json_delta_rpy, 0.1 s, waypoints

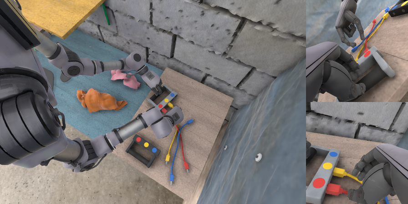R 437 -192 63, 8 35 -93, 100 0 9, 27, tips 14 27 124, 22 69 126, 5 67 125, -12 42 60, -27 38 55. L 444 -34 43, 16 -30 -94, -15 93 -33, 15, tips 15 -34 124, 22 -63 125, 5 -64 126, -11 -40 64, -27 -38 58. Base. Camera 196 -419 917, 21 35 -91, 84 -54 -2

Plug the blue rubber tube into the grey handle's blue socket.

{"right": {"position": {"x": 7.5, "y": -17.0, "z": 2.9}, "rotation": {"roll": 0.0, "pitch": 0.1, "yaw": -14.1}, "grip": 0.36, "thumb": {"thumb_x": 0.6, "thumb_y": -4.8, "thumb_z": 0.0}, "index": {"index_x": 0.5, "index_y": 3.1, "index_z": -0.4}, "middle": {"middle_x": 0.0, "middle_y": 3.6, "middle_z": 0.0}, "ring": {"ring_x": 0.0, "ring_y": -1.0, "ring_z": 5.0}, "little": {"little_x": 0.0, "little_y": -0.4, "little_z": 3.4}}, "left": {"position": {"x": 39.5, "y": 5.6, "z": 1.4}, "rotation": {"roll": 8.4, "pitch": -5.8, "yaw": 0.4}, "grip": 0.17, "thumb": {"thumb_x": 0.0, "thumb_y": 1.7, "thumb_z": 0.3}, "index": {"index_x": -0.1, "index_y": 0.2, "index_z": -0.1}, "middle": {"middle_x": 0.0, "middle_y": 0.2, "middle_z": -0.5}, "ring": {"ring_x": 0.0, "ring_y": 0.2, "ring_z": 1.4}, "little": {"little_x": -0.2, "little_y": 0.1, "little_z": 0.3}}, "base": {"forward": 0.2, "left": 0.0, "turn_left": 0.0}}
